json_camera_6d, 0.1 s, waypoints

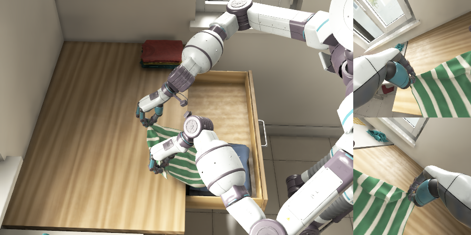R -114 18 1817, -10 67 73, -98 5 -17, 0, tips 24 52 151, 32 70 155, 6 65 152. L -59 189 1665, -9 67 74, 94 -18 28, 0, tips 22 -53 151, 28 -71 154, 6 -65 152. Base. Camera 1618, 1 -67 -74
{"right": {"position": [-0.114, 0.018, 1.817], "rotation": [0.151, 0.738, -0.658, -0.984, 0.047, -0.172], "gripper": 0.000, "thumb": [0.024, 0.052, 0.151], "index": [0.032, 0.070, 0.155], "middle": [0.006, 0.065, 0.152]}, "left": {"position": [-0.059, 0.189, 1.665], "rotation": [-0.320, -0.720, 0.615, 0.943, -0.180, 0.280], "gripper": 0.000, "thumb": [0.022, -0.053, 0.151], "index": [0.028, -0.071, 0.154], "middle": [0.006, -0.065, 0.152]}, "base": [0.000, 0.000, 0.000]}

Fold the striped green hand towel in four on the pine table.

{"right": {"position": [-0.112, -0.007, 1.792], "rotation": [0.138, 0.741, -0.657, -0.982, 0.018, -0.186], "gripper": 0.000, "thumb": [0.026, 0.078, 0.139], "index": [0.029, 0.050, 0.146], "middle": [0.007, 0.060, 0.149]}, "left": {"position": [-0.062, 0.164, 1.640], "rotation": [-0.295, -0.734, 0.612, 0.948, -0.143, 0.286], "gripper": 0.000, "thumb": [0.025, -0.079, 0.139], "index": [0.029, -0.050, 0.146], "middle": [0.007, -0.060, 0.150]}, "base": [0.000, 0.000, 0.000]}
